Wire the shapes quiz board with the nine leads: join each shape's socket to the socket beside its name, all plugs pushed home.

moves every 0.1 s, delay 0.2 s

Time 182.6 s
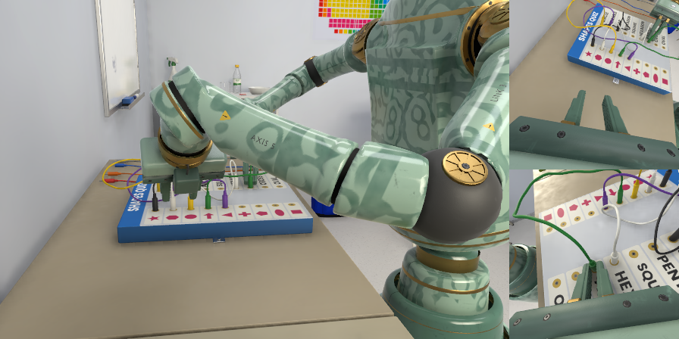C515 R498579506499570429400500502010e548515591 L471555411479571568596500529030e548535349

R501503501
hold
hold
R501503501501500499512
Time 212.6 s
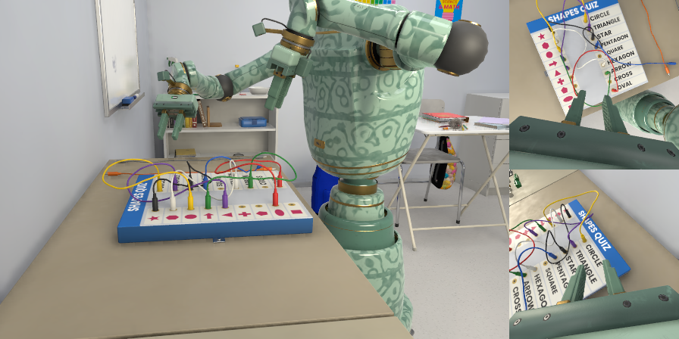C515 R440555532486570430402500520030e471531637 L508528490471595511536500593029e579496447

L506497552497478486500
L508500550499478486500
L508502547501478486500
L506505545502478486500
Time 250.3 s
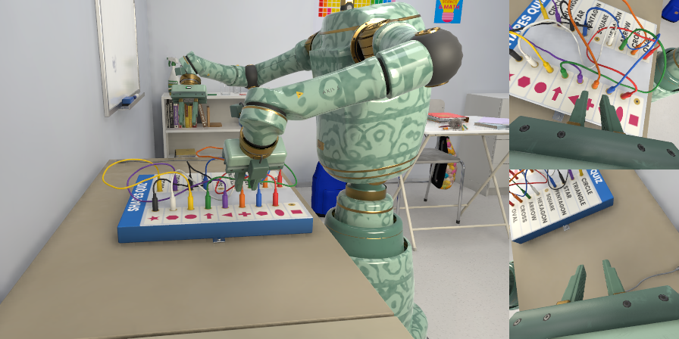C515 R443555590503585447400500495030e492521666 L495564460484583553596499529022e575501434

R477499506516480504500 L490485474482500495500e483493501
R480499505516480506500 L491493475489500497500e485498502
R482500506515480507500 L494498481495500498500e490500501
R486499507515480508500 L498501492e495501501
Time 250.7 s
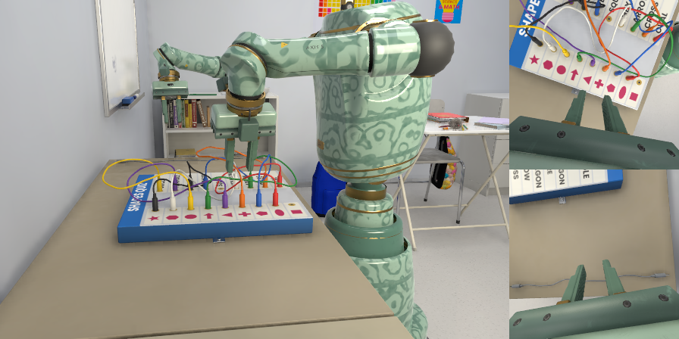C515 R433555592512595471407501464030e484512648 L492555449491596527596500529030e569499434

R487502508514481509500
R487501508513481510500 L501499501
R486504507512480511500
R482505505511480512500
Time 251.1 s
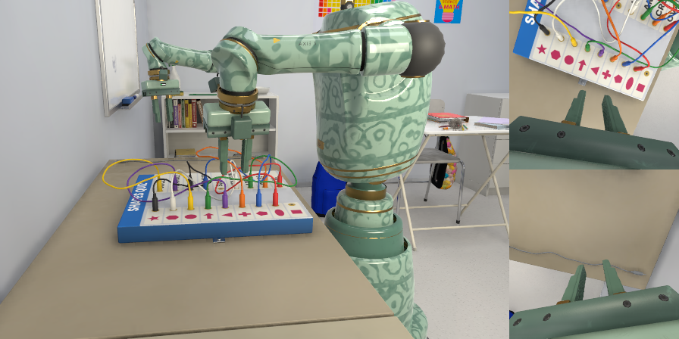C515 R426555595505600494422500438030e482509639 L491555446493596525596499529030e567499435

R479507505510480512500
R477508504509480513500
R475510503508480514500
R473512502507481515500
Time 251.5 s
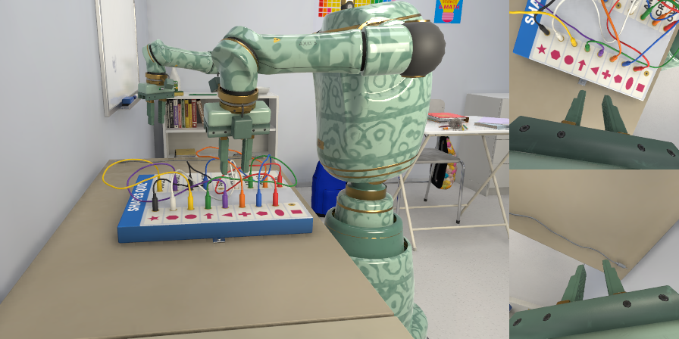C515 R417558598486599509445500417030e482511636 L491555446493597525596499529030e568499435

R472514502506481515500
R471514502505480516500
R471516502503480516500
R474518503502480516500
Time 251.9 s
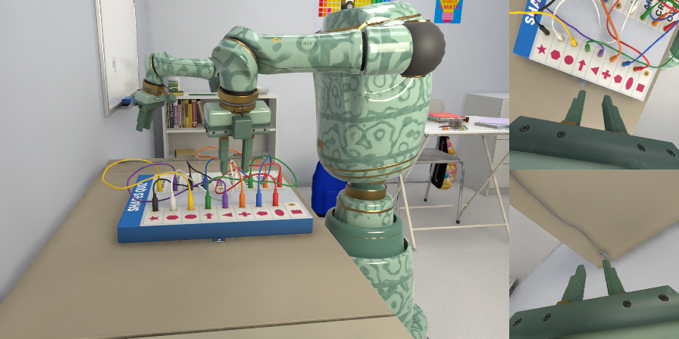C515 R405563598462592512472501404030e483515637 L491555446493597525596499529030e568499435

R475520504500480517500
R476522504499480517500
R481524504498483514500
R488526503498488509500
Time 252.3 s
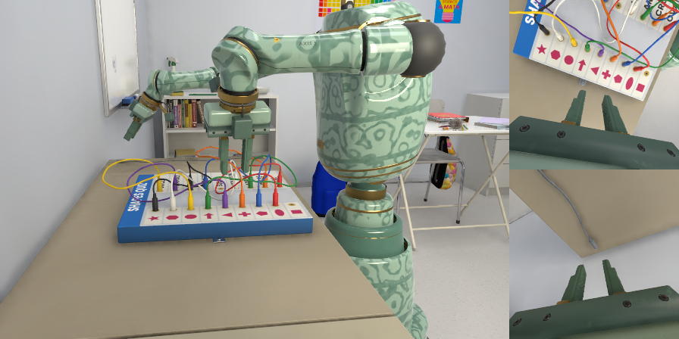C515 R393572599439579499502500400030e486522642 L491555446493596525596499529030e568499435

R494520501499493506500
R499509500
hold
hold
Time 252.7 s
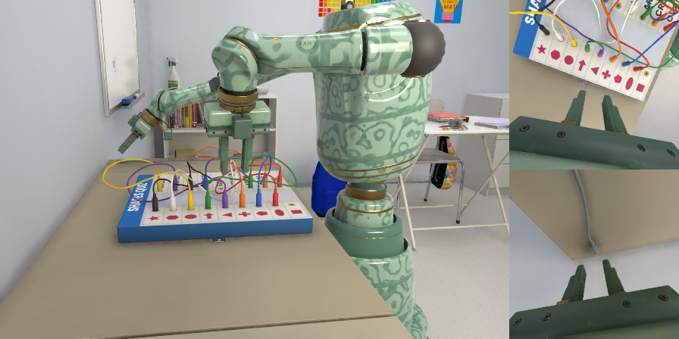C515 R388581600431571488518501402030e487526643 L491555446493597525596499529030e568499435

hold
R500509498499501500500
R499518496
R500519497
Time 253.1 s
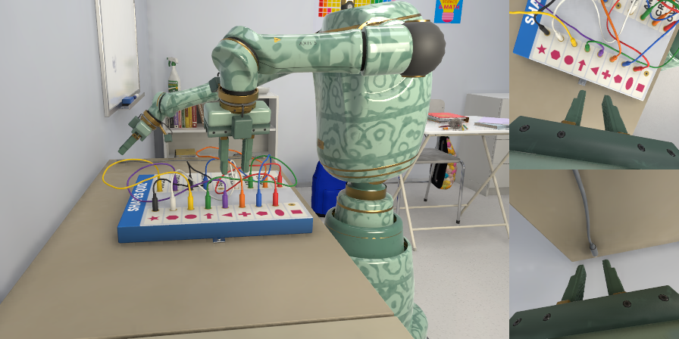C515 R388582600430571488518500402030e487527642 L491555446493597525596499529030e568499435

R501514499
R501508500
hold
hold
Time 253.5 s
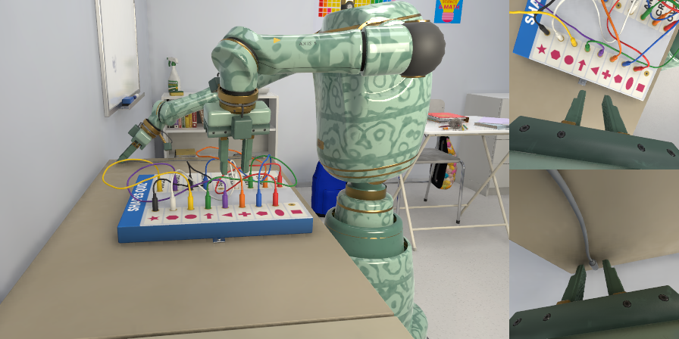C515 R388589599430571488517500401030e488529637 L491555446493597525596499529030e568499435

hold
R500503500500500500470
hold
hold
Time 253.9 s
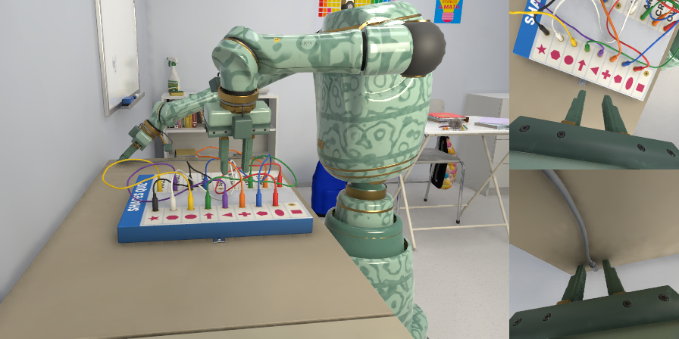C515 R388589599430570488517500401030e488529637 L491555446493596525596500529030e568499435

hold
R500500500500501499500
R501489499500502498500
R504474496500503497500
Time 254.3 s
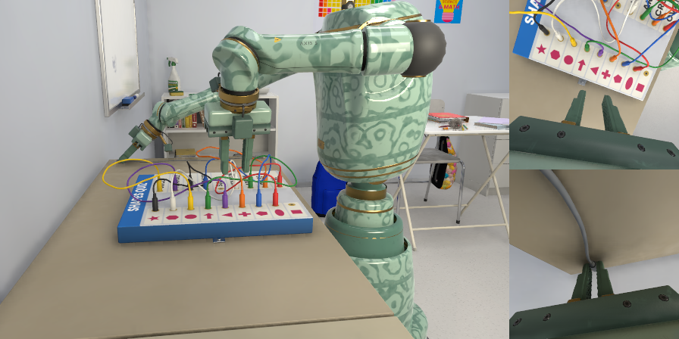C515 R388589599430571488517500401010e488529637 L491555446493596525596499529030e568499435

R516464487500508493500 L501499500
R528463477501513488500
R536466469501516485500e491483485
R540471465500518483500e490482475
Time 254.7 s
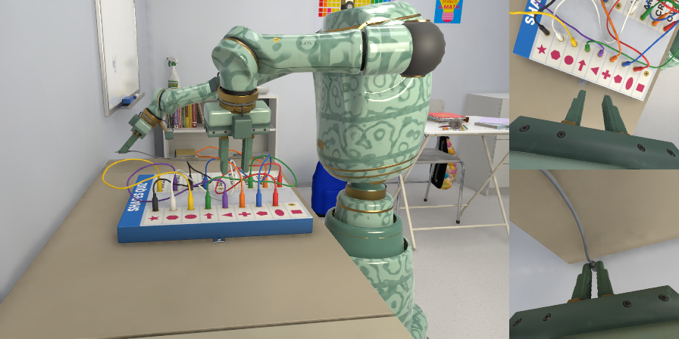C515 R395576593437578496505499400010e486524640 L491555446493597525596499529030e568499435

R542476466499520482500
R542478467497520482500
R543481469496520482500
R544485470495520482500
